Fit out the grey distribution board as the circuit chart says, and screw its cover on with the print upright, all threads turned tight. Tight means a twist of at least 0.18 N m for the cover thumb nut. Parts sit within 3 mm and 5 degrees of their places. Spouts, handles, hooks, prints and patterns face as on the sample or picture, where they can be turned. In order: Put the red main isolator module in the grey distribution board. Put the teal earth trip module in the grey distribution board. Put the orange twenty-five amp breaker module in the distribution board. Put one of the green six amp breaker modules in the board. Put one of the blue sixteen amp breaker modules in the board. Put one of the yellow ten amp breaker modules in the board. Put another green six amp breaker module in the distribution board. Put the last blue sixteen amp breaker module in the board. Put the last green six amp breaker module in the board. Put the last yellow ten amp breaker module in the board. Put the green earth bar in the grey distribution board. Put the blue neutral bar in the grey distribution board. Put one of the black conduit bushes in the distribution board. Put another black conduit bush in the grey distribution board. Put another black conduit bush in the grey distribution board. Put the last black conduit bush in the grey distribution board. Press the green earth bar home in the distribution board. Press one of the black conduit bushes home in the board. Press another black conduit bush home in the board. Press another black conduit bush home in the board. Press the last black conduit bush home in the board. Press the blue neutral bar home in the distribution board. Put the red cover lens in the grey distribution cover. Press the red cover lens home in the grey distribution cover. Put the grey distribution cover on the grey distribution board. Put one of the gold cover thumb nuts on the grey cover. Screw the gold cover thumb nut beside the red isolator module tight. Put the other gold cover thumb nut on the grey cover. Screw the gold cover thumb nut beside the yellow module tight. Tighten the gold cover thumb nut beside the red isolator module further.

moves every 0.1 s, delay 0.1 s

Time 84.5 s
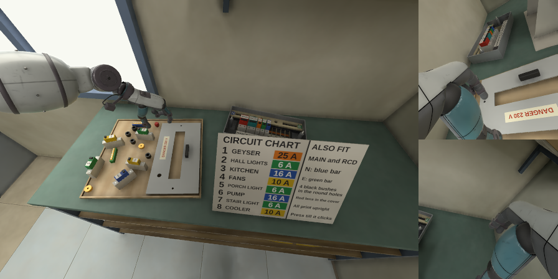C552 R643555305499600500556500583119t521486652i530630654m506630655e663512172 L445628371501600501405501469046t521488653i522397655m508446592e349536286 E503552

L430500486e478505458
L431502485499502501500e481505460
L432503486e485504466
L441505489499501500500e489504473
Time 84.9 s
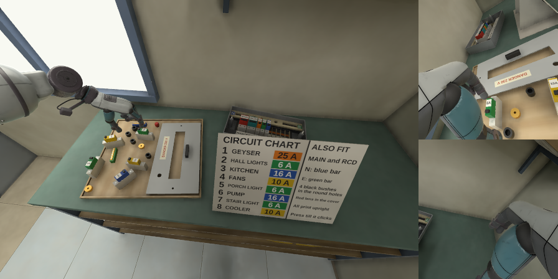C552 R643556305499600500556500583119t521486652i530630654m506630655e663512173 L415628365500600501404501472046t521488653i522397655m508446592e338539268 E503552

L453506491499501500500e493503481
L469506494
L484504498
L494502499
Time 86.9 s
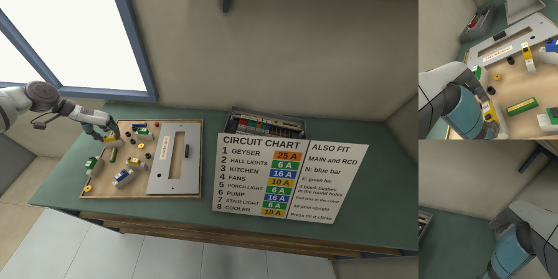C552 R643556305499600500556500583119t521486652i530630654m506630655e663512173 L393640361499600500404499473023t522473653i522413654m508446589e335543261 E503552

Lm500500496
Lm500500496
hold
Lm500500496
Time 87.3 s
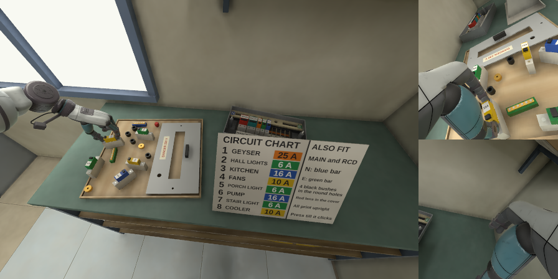C552 R643556305499600500556500583119t521486652i530630654m506630655e663512173 L393640362500600500404499473023t521473653i522413655m508446584e335543261 E503552

hold
hold
L500494500m500499498
L501486500
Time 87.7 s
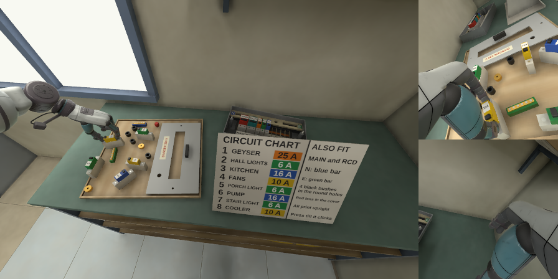C552 R643556305499600500556500583119t521486652i530630654m506630655e663512173 L393640362500600500404499473023t521473653i522413655m509446580e335543261 E503552

L507472500500499500500
L516461501500498500500
L532456503500495500500e499489498
L547459504500493500500e502488506
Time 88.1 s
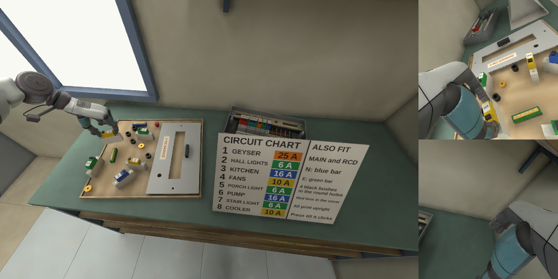C552 R643555305500600500556500583119t521486652i530630654m506630655e664512173 L396629362500600500404500472023t521473653i522413655m508445579e335541258 E503552

L560471506500491500500e505488515
L567485507500490500500
L570494507500489499500
L571497507500489499500e516490535
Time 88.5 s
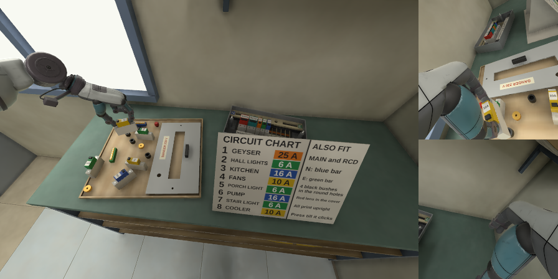C552 R643555305499600500556501583119t521486652i530630654m506630655e663512173 L420615363499600500408499460023t521473653i522413655m508445579e337535264 E503552

L571500506500490499500e521488541
L571500506501490499500e525488543
L571502505501489500500e529490546
L572500507501489500500e536489550
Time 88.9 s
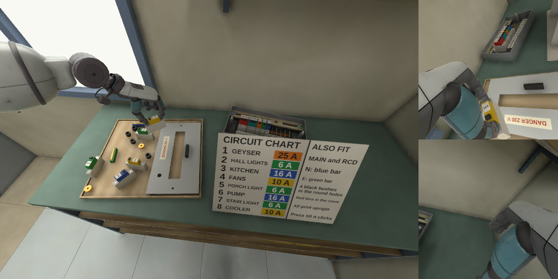C552 R643556305500600500556501583119t521486652i530630654m506630655e664512173 L451616366499600499416499446023t521473653i522413655m508445579e346532282 E503552

L571502506501489500500e540493550
L571498508501490499500e543495548
L571502506501490499500e548501548
L571500507501489499500e552504546
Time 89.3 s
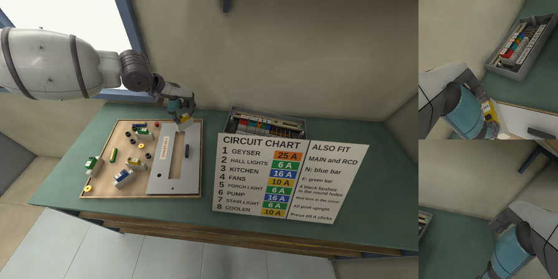C552 R643555305500600500556500583119t521486652i530630654m506630655e663512173 L482615367499600499426498433023t521473653i522413655m509445579e364527303 E503552

L571500507501489500500e556505544
L572500507501489500500e561506542
L572501506501489500500e564507538
L572500507501489500500e568507534
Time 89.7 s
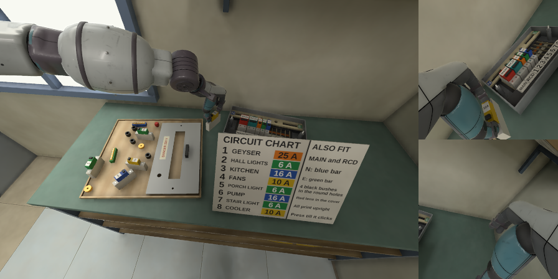C552 R643555305500600500556501583119t521486652i530630654m506630655e664512173 L512615370499600499438499422023t521473653i522413655m508445579e389528322 E503552

L571500507501489499500e570507529
L571502506501490500500e571508524
L571499507501490500500e574507519
L571500506501489500500e575507514
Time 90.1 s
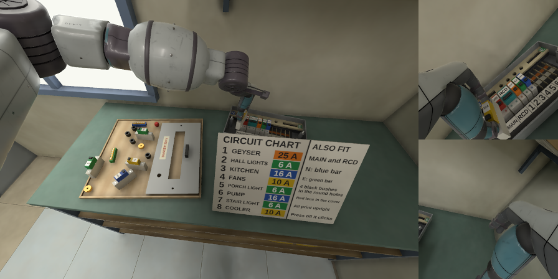C552 R643555305500600500556500583119t521486652i530630654m506630655e663512173 L543615372500600499451499413023t521473653i522413655m508445579e419531334 E503552

L567501505501490500500e572507509
L559501505501491500500e565507504
L544505504501493500500e550509501
L529510503501495500500e533510499
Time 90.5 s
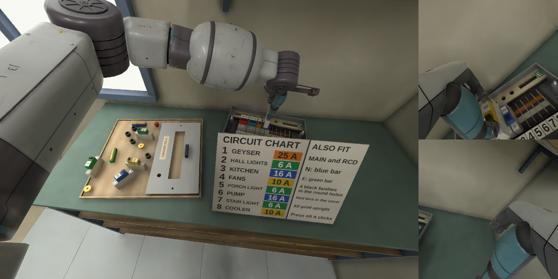C552 R643556305500600500556501583119t521486652i530630654m506630655e663512173 L571615374500600499464498407023t521473653i522413655m508445579e449533337 E503552

L513521502e518514499
L504528502e506516499
L499531501e503519500
L500527500e502516500
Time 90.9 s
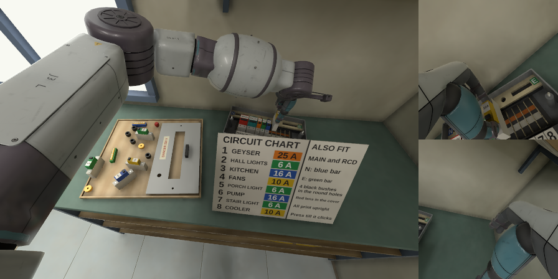C552 R643556305500600500556500583119t521486652i530630654m506630655e663512173 L580623375499600499468499405023t521473653i522413655m508445579e460539337 E503552

L500517500e501510500
L500510499e499506499
L500504500e499503499
hold
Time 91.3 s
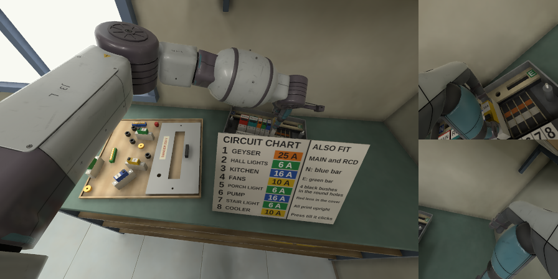C552 R643555305499600500556500583119t521486652i530630654m506630655e663512172 L579632374499600499468499405023t521473653i522413655m508445579e460544337 E503552

hold
L500500500
L500500500
L499503500
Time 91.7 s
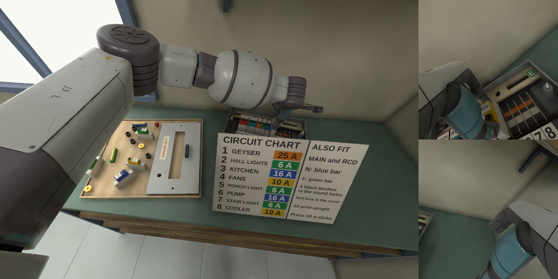C552 R643556305499600500556500583119t521486652i530630654m506630655e663512172 L579632375500600499468499405023t521473653i522413655m509445579e460545337 E503552

L498507501499499499500
L498508501
L498506501
L499506500
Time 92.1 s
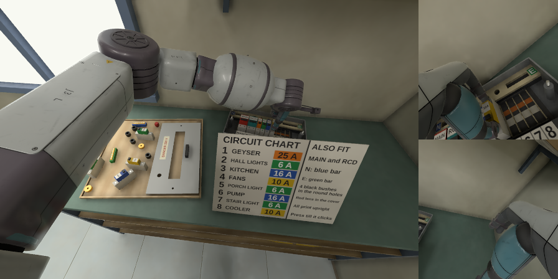C552 R643556305499600500556500583119t521486652i530630654m506630655e663512173 L579635375500600498469499405023t521473653i522413655m509445579e460546337 E503552

L500508500
L500511500e503504500
L500514500e503505500
L500518500e503509499
